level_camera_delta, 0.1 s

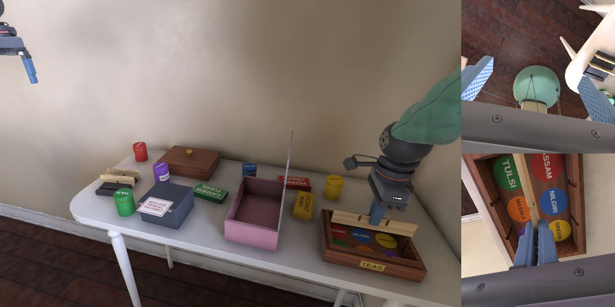R 356 405 427, 0 100 0, 26 0 96, 4. L -684 154 764, 0 100 0, 100 0 1, 110. Base. Camera 505, 1 47 88, 100 -1 0

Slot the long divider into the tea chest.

R500505499500500500496 L500500500 B500500500
